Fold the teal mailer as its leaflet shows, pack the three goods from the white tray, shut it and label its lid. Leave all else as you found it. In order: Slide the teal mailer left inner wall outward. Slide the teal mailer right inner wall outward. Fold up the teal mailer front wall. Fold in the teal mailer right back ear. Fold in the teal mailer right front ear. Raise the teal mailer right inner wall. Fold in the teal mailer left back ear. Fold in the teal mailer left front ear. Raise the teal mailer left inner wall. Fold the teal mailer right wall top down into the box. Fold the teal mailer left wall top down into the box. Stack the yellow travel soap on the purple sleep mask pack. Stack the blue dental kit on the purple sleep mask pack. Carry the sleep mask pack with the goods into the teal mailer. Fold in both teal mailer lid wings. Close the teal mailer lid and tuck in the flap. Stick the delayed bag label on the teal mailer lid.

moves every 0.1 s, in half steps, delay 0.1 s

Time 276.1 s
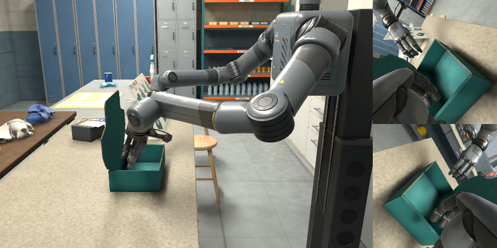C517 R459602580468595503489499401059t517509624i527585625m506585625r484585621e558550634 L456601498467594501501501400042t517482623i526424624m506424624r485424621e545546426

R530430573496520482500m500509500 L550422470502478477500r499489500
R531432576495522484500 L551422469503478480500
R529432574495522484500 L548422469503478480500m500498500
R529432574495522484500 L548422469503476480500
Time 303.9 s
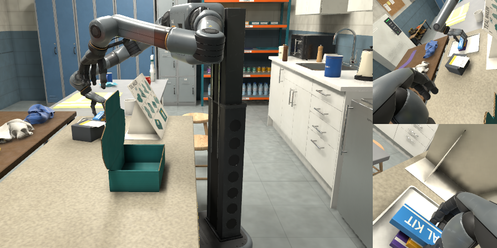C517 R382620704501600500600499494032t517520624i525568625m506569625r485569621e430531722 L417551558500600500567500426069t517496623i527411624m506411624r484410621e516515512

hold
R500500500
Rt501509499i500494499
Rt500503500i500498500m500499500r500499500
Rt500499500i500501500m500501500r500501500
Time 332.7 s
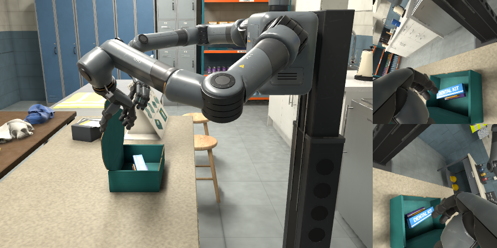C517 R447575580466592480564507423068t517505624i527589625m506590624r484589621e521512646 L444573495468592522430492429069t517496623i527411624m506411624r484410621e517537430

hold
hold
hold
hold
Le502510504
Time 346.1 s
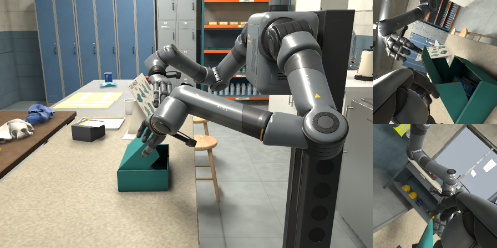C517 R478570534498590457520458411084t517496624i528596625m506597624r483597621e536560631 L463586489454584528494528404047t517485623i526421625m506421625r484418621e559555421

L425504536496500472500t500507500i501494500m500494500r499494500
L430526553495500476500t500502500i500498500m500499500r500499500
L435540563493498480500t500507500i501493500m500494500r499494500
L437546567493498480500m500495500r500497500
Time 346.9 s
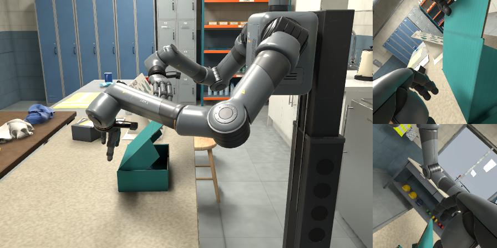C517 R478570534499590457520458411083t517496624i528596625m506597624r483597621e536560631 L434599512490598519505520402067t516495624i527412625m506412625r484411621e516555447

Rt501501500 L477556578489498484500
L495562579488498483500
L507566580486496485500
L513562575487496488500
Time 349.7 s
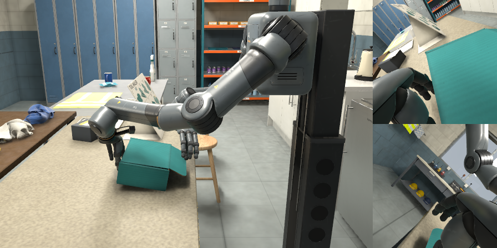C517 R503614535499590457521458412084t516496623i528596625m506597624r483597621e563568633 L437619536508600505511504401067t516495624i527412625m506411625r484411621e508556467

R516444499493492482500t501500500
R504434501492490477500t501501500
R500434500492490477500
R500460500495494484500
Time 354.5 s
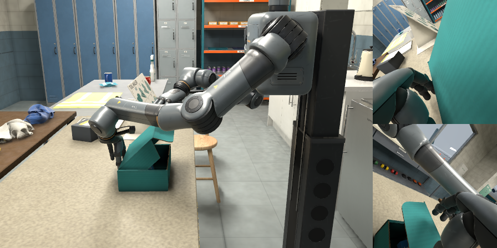C517 R480586536473592473443462427084t517496623i528596625m506597624r483597621e574577618 L437619537509600505509504401068t517496623i527411625m506411625r484411621e508556468

R501538508473498522500 L500500500
R490534507481498516500t500502501
R475532504
R461530498505500496500
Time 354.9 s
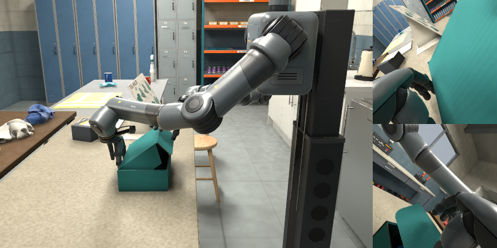C517 R479595538460581457452442435084t517496623i528596625m506597624r483597621e581573625 L438619537508600505509504401068t517496623i527411625m506411625r484411621e508556468

R458526493513502490500e460522470 L500500500500502500500
R471514496512502491500t499503500e473516472 Lt500500501
Rt498503500e490506490
Rt498503500 Li500501500
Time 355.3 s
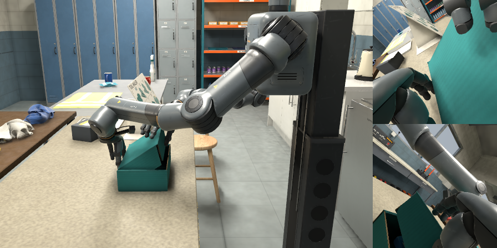C517 R473599537465586463447449432084t519496624i528596625m506597624r483597621e576576620 L437619537508600505509504400068t517496624i527411625m506411625r484411621e508556468

Rt497503500 Lt500499500
R497500498
R489506494509500494500
R482514494521500486500t497503500
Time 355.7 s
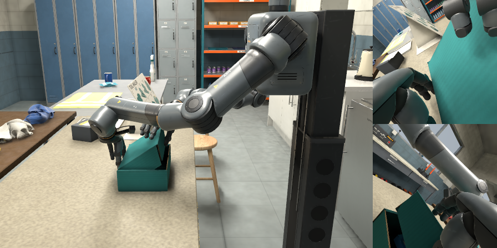C517 R473599537465586463447449432084t518496623i528596625m506597624r483597621e575576620 L437619537508600505509504400067t516495624i527412625m506411625r484411621e508556468

R486524495519500484500t497503501
R496528495517500488500t496503501
R505528496518500486500
R511526498522498481500
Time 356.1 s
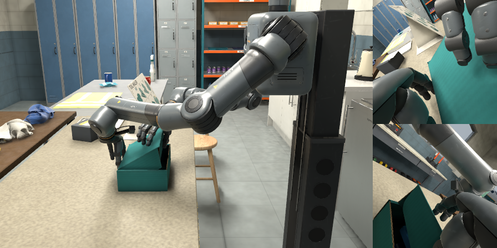C517 R471604536475594477442467426084t517496624i528598624m506597624r483597621e568579615 L437619537508600505509504400067t516495624i527412625m506411625r484411621e508556468

R516520499524496478500i500497501
R517516500525494476500
R513516500526494479500t497502500m500499500r500498500 Li500499500
R505518496523496482500t498505501i499492502r501494500
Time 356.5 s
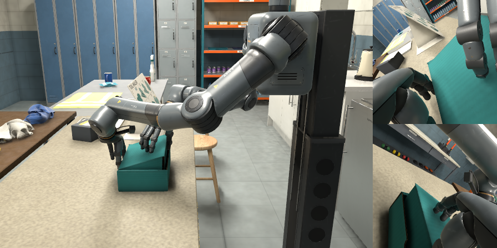C517 R475608537490599491439487422087t518496624i529602624m506597624r483597621e561579614 L437619537508600505509504400066t516495624i527413625m506411625r484411621e508556468

R502524497521496486500t498510502i499490502m500496501
R501526498517496488500t498512502i499490502m500496501 Li500497500
Rt498512501
R500508500505498496500t499505500i500497500r499506500 Li500498499
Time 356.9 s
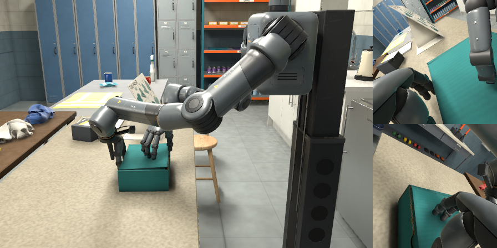C517 R475612537499600503440502420074t517503625i528592626m506595625r483591621e556579611 L437619537508600505509504400067t517495624i527411625m506411625r484411621e508556468

Rt500502500i500499500m500498500
Rt499490499i501506499m500502500
Rt500491498i501506499m500503500 L500500500
hold
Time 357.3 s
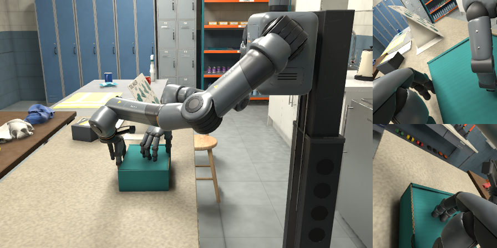C517 R475612537499600504440503420073t517504625i528592626m506595625r483596621e555578611 L438619537508600505509504400068t517495624i527410624m506411625r484411621e508556468

R500498503500502500500i500499500m500498500r500498500 L498494499
R492476514500506503500t500505500i499492500m500492500r501492500 L494462491i500500501
R484452525498512506500t500511500i499489500m500488500r501489500 L490428483502498501500t500499500i499505501m500503500r500502500
R477448538497520510500t500513500i499490500m500488500r501489500 L498416473508498503500t500493500i499511501m500508500r501508500
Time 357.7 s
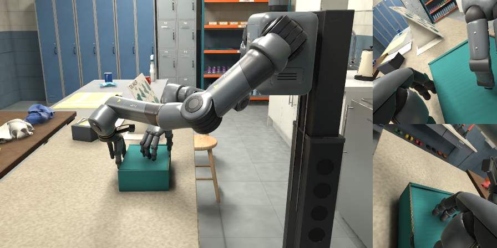C517 R474608539498600504437502422074t517500624i528591625m506591625r483592621e555578612 L437614536508600505509504400068t517495624i527410625m506411625r484411621e508555464

R471460548498526513500t500511500i499489500m500488500r501488500 L511420466513498502500t500489500i499512500m500512500r501512500
R466470555498528516500t500511500i499489500m500488500r501488500 L521424456516496505500t500490500i499511500m500512500r501512500
R462478557498530516500t500510500i499489500m500488500r501488500 L530428450519496504500t500490500i500505500m500511500r501511500
R461478558498532516500t500510500i499489500m500495500r501493500 L535430446524496505500t500491500i499506500m500505500r500505500
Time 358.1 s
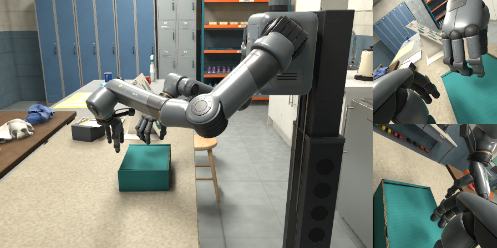C517 R466600550488599503424493436045t517515624i526577625m506575625r485576621e560578614 L439596528504599516511515402044t517485624i526424625m506424625r485424621e515556450

R461478558498532516500t500509500i499494500m500495500r500494500 L538434446525494506500t500501500i500503500m500501500r500504500
R460478560497532518500t500499500m500498500 L539434445525494506500t501496499i499507499m500503499e563504437
R461478561497532518500t500504499i500495499m500495499 L539440449522496507500t500500499i500501500m500501500
R459478564497532518500t500503500i500498500m500499500 L524462468513498502500t500493499i500503499m500502500
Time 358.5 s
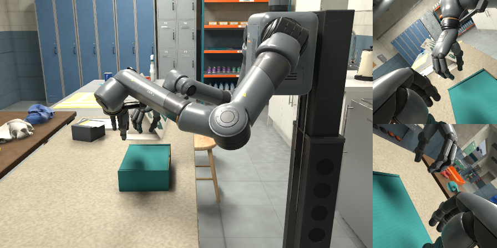C517 R457595563477597505412481456031t517522624i526569625m506569625r485569621e564579613 L447581517498594533514533407033t517479624i526430625m506429624r485429621e528558437

R457478563497532518500t500506499i500496499m500499499 Lt500499500i500499500m500500501
R453478565498532516500t499500500i500501500m500501500 L497500500501500498500t500497500i500501500m500501500
R452478567498530516500t499500500 Lt500501501i500499501m500499500
R454476568497530518500 Li500499500m500500499
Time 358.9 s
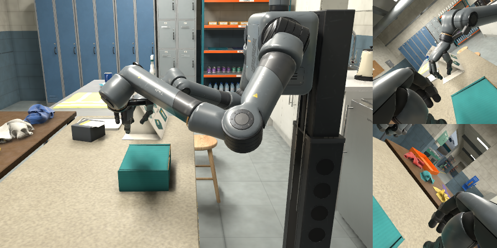C517 R447590577467594510407469479025t517526623i525567624m506568624r485569621e564580609 L449578514497593537514537408030t517476623i526430625m506430625r485429621e530558436

R455474566498532519500 Lt500501500
R456474565500532517500
R456478565498532516500
R456478562497532518500e474498495
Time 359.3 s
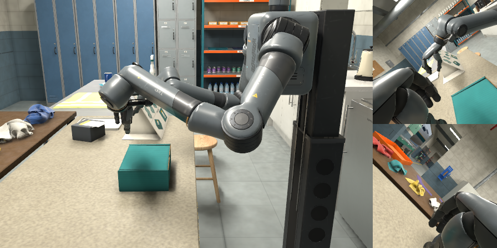C517 R439585591459590516409458499026t516526623i525568625m506568624r485569621e562581605 L449578514497593537514537408031t517477624i526430624m506430624r485429621e530558436

R457478560497532518500e469496504
R457476563497532518500e466496492
R457478560498530516500e464492498
R457478560500530517500e459488511 L500500500
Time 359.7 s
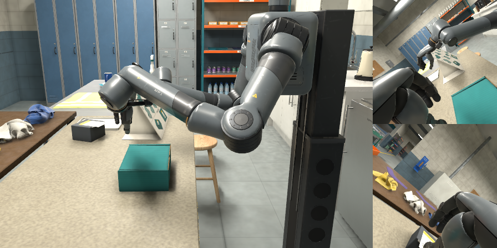C517 R427579607452584526419446524026t516526623i525568625m506568624r485569621e553580604 L449578515497593537514537408031t517477623i526429624m506430624r485429621e530558436

R457478560498532519500e456488505
R457478563497532518500
R459478557496530515500
R475486534498518509500
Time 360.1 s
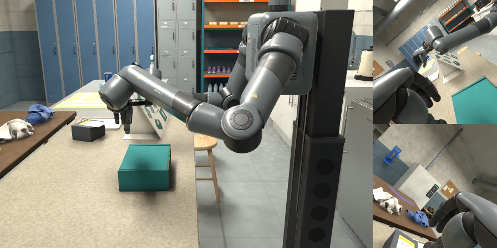C517 R418574621449578536435438543026t516526623i525568625m506568624r485569621e542577604 L449578515497593537514537408031t517477623i526429624m506430624r485429621e530558436

R493496510
hold
hold
hold
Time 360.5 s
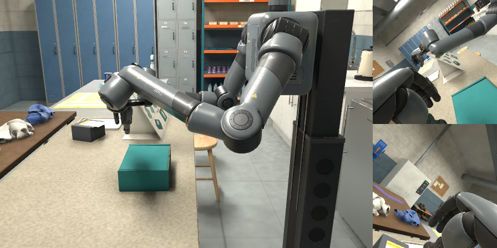C517 R416573624449577538439436546026t516526623i525568625m506568624r485569621e541576603 L449578514497593537514537408031t517477623i526429624m506430624r485429621e530558436

hold
hold
L500500500
L500500500
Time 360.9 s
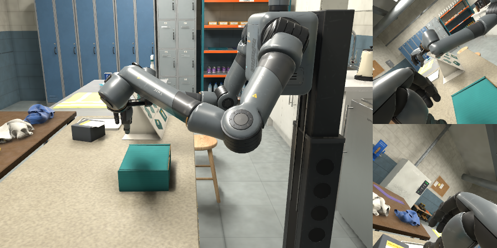C517 R416573624449577538439436546026t516526623i525568625m506568624r485569621e541576603 L449578515497593537514537408031t517477623i526429624m506430624r485429621e530558436

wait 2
R500504500 L500504500
R500516500e502516501 L500516500e500516500
R500532500e500534500 L500532500e500534500
R500544500e502544501 L500546500e500544500
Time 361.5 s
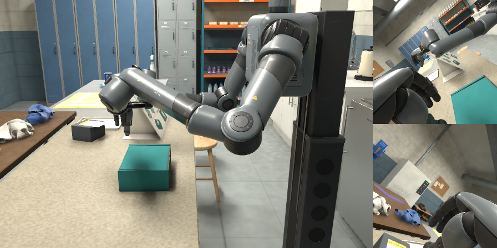C517 R416577624449577538439436546026t516526623i525568625m506568624r485569621e541580604 L449582515497593537514537408031t517477623i526429624m506430624r485429621e530561436

R500552500e503544500 L498552499e502546501
R500550500e503542500 L500548500e502544501
R500540500e500540500 L502540501e500540500
R500536500e500540500 L502538501e500540500
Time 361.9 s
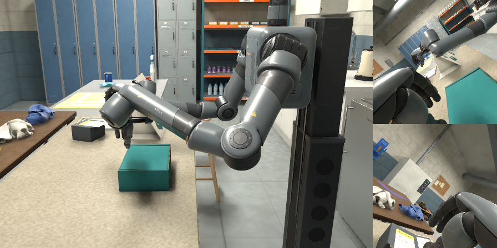C517 R416588624449577538439436546026t516526623i525568625m506568624r485569621e542589604 L449593515497593537514537408031t517477623i526429624m506430624r485429621e530571436

R500538500e500540500 L500538500e500540500
R500532500e500540500 L500530500e498536499
R500518500e497530500 L500516500e497526498
hold
